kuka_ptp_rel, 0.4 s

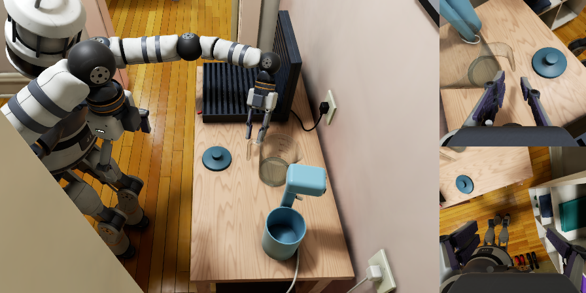R joints 170 30 73 78 -45 -113 50, 368 -171 1111, 0 0 -100, 0 -100 0, 120. L joints 115 29 92 40 -55 -85 -92, 583 175 838, 1 -60 -80, -98 17 -14, 31. Torso joints 375. Camera 667 -494 1654, -18 58 -80, 96 29 0

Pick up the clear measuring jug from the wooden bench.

R: PTP_REL {A1 0.09, A2 -0.04, A3 0.03, A4 -0.04, A5 0.04, A6 -0.05, A7 0.03}
L: PTP_REL {A1 -3.22, A2 -5.80, A3 1.43, A4 -2.51, A5 -2.13, A6 0.24, A7 3.71}
